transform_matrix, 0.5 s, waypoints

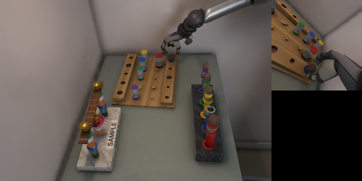R 546 -408 61, 0 0 -100, 97 -26 0, 36, tips 13 15 105, 20 64 105, 6 64 105, -8 34 55. Base. Camera 475 486 687, 21 -70 -68, -98 -19 -10
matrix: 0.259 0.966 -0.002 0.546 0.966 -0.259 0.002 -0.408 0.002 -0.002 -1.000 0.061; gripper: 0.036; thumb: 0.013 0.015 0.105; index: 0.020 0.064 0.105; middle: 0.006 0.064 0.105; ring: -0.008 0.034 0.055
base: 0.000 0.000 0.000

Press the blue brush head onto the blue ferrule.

matrix: 0.258 0.966 -0.001 0.546 0.966 -0.258 0.002 -0.408 0.001 -0.002 -1.000 0.053; gripper: 0.007; thumb: 0.013 0.024 0.104; index: 0.020 0.054 0.105; middle: 0.006 0.055 0.104
